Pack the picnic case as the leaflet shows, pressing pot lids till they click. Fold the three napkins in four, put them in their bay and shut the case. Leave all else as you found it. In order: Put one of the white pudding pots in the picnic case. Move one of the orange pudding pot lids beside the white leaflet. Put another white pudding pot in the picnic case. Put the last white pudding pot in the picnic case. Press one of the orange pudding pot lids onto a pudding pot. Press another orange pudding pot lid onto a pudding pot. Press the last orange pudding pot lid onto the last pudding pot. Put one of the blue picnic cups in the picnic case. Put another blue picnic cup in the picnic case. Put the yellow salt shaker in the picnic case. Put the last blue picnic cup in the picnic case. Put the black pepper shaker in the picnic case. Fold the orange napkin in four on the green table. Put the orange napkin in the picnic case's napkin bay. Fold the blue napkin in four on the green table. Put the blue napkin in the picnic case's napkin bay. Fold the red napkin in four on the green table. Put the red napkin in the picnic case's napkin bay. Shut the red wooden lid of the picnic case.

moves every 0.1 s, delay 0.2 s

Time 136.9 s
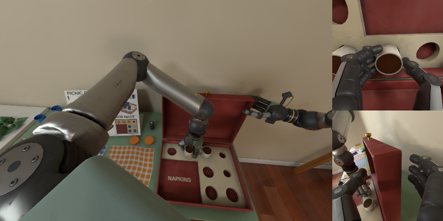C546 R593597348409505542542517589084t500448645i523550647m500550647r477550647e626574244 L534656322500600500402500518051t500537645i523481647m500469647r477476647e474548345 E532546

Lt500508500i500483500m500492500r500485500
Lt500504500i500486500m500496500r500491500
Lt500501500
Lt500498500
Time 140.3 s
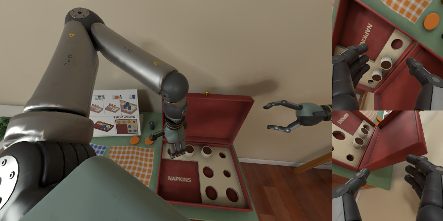C546 R614600332417549527481431570070t500455645i523543647m500543647r477542647e632541237 L508621312500600500464500593073t500546645i523456647m500455647r477455647e447520341 E532546

R502499493512493488500
R502499493512494488500
R502500492512494488500
R502500492511494488500
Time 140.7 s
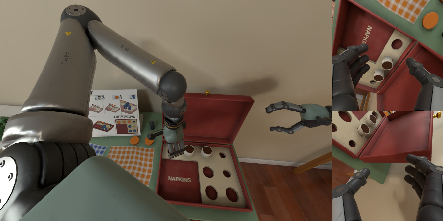C546 R616601329424558530462424553070t500455645i523543647m500543647r477542647e633535232 L507620312500600500466500594073t500546645i523456647m500455647r477455647e446520341 E532546

R502500492512494488500
R502500492512494488500
R502500492512494488500e502494489
R503500492512494488500e503497487
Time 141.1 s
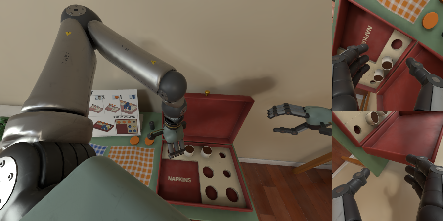C546 R618602326432565534445424535070t500455645i523543647m500543647r477542647e633529226 L507620312500600500466500594073t500546645i523456647m500455647r477455647e446520341 E532546

R502500492512494488500e503498486
R502501492512494487500e503499486
R502500492512494488500e504502485
R502500492512493488500e504503484
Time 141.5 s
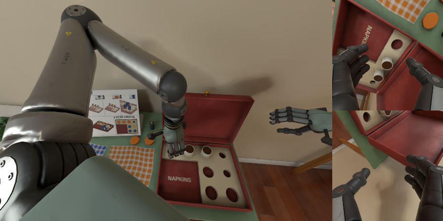C546 R619602323441570541429431515070t500455645i523543647m500543647r477542647e635528218 L507620312500600500466500594073t500546645i523456647m500455647r477455647e446520341 E532546

R501501491510495488500e504505484
R494504487504501489500e504504481
R486506483498506490500e503503481
R481507482493510493500e502503487
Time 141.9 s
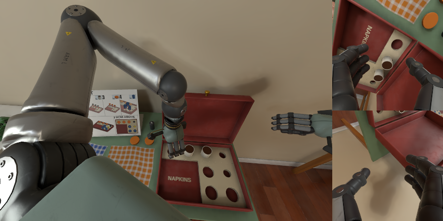C546 R619604319451573548418443502070t500455645i523543647m500543647r477542647e637529209 L507620312500600500466500594073t500546645i523456647m500455647r477455647e446520341 E532546

R479507483489513496500e501502495
R479507484488514497500
R479508484488513497500
R479507484488513496500
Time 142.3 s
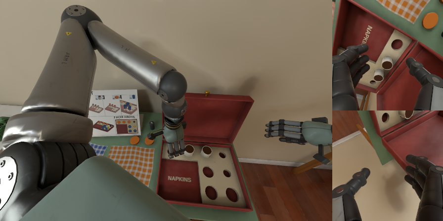C546 R612608312466583545415452524070t500455645i523543647m500543647r477542647e638530204 L508620312500600500466500594073t500546645i523456647m500455647r477455647e446520341 E532546

R479507484488513496500
R478507484488513497500
R479507485488513497500
R480508485488513497500
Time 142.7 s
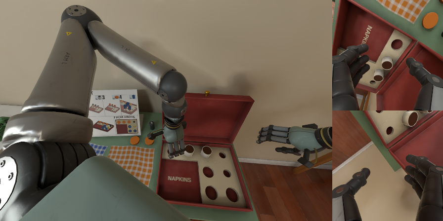C546 R603612305479592534420464548070t500455645i523543647m500543647r477542647e636526209 L508620312500600500466500594073t500546645i523456647m500455647r477455647e446520341 E532546

R479508484488514497500e491487525
R479508484489514497500e489486526
R480508485489513496500e488489529
R480508485489512496500e488492529
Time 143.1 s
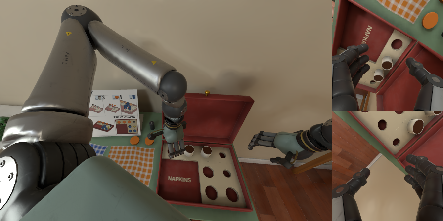C546 R595615298490597521431478569070t500455645i523543647m500543647r477542647e632521218 L508620312500600500466500594073t500546645i523456647m500455647r477455647e446520341 E532546

R481507486489512497500
R484506488491510498500
R487505489492509498500
R491504491494507499500
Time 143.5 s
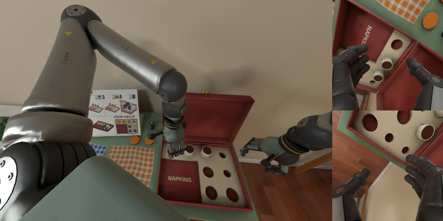C546 R588619291498600506444494583070t500455645i523543647m500543647r477542647e628518229 L508620312500600500466500594073t500546645i523456647m500455647r477455647e446520341 E532546

R493502494496504499500
hold
hold
R499500499
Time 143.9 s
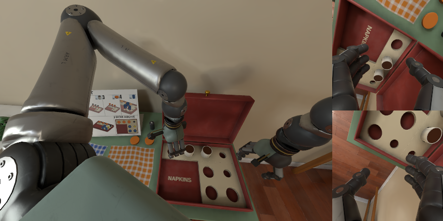C546 R585620289500600500450500587070t500455645i523543647m500543647r477542647e625517234 L508620312500600500466500594073t500546645i523456647m500455647r477455647e446520341 E532546

hold
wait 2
R500499500 L500500499
R501499500
hold
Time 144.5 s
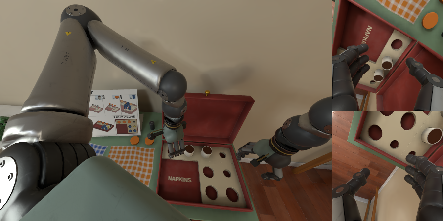C546 R585620289500600500450500587070t500455645i523543647m500543647r477542647e625517234 L508620312500600500466500594073t500546645i523456647m500455647r477455647e446520341 E532546

L500499499
hold
hold
B499502500
B496508502
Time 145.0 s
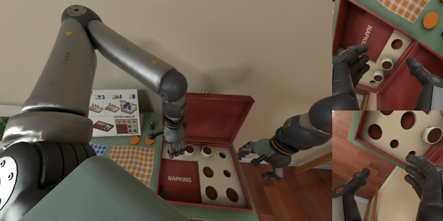C546 R586620289500600500450500587070t500455645i523543647m500543647r477542647e625517234 L508620312500600500466500594073t500546645i523456647m500455647r477455647e446520341 E532546

B492517505
B488526508
B483534511
B480541513
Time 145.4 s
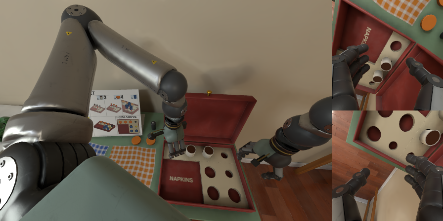C546 R585620289500600500450500587070t500455645i523543647m500543647r477542647e621517235 L507620312499600500466500594073t500546645i523456647m500455647r477455647e442520341 E532546

B477547515
B474552516
B472557517
R498499499500501500500 B471560518
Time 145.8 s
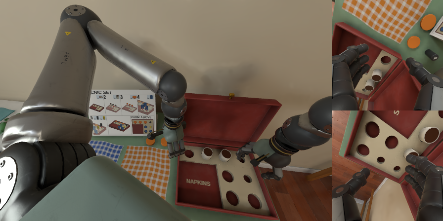C546 R585620289500600500450500587070t500455645i523543647m500543647r477542647e622517235 L508620312500600500466500594073t500546645i523456647m500455647r477455647e442520341 E532546

B471560519
R499500500500500500500 B470560520
R500500499 B471558519
B472556517
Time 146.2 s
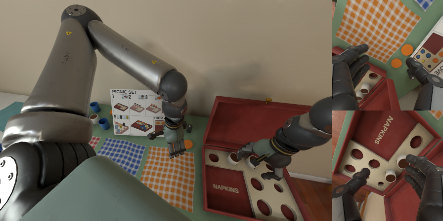C546 R586620289500600500451500587070t500455645i523543647m500543647r477542647e622517235 L508620312500600500466500594073t500546645i523456647m500455647r477455647e442520341 E532546

B474552516
B477547515
B480541513
B484534510
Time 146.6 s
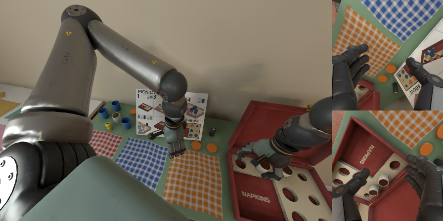C546 R586620289500600500450500587070t500455645i523543647m500543647r477542647e623517235 L508620312500600500466500594073t500546645i523456647m500455647r477455647e444520341 E532546

B488525508
B491517506
B496508503
B500506505
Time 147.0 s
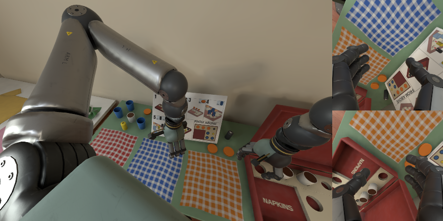C546 R586620289500600500450500587070t500455645i523543647m500543647r477542647e626518234 L509620312500600500466500594073t500546645i523456647m500455647r477455647e447520340 E532546

B502511515
B503521530
B503531544
B503540555
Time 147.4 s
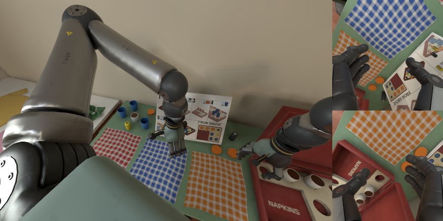C546 R585621289499600500450499587070t500455645i523543647m500543647r477542647e622518238 L507620313499600500466499594073t500546645i523456647m500455647r477455647e441520343 E532546

B504546563
B504550570
B504550570
B504550570
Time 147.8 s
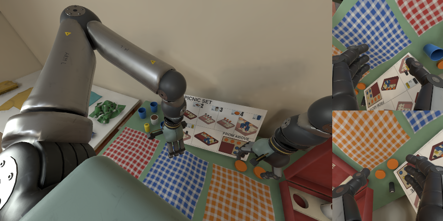C546 R585620289500600500450500587070t500455645i523543647m500543647r477542647e622517239 L507620312500600500466500594073t500546645i523456647m500455647r477455647e440520341 E532546

B504547566
B503542560
B503537552
B503528540
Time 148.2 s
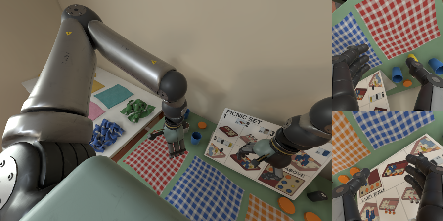C546 R586620288500600500450500587070t500455645i523543647m500543647r477542647e624517237 L508620312500600500466500594073t500546645i523456647m500455647r477455647e442520340 E532546

B502517525
B501507511
hold
hold
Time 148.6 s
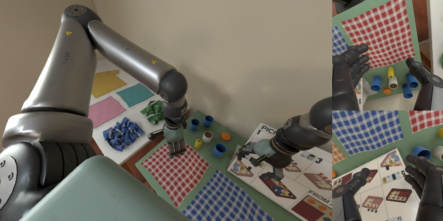C546 R586620288500600499450501587070t500455645i523543647m500543647r477542647e628517232 L509620311501600500466501594073t500546645i523456647m500455647r477455647e449519339 E532546

hold
hold
hold
hold
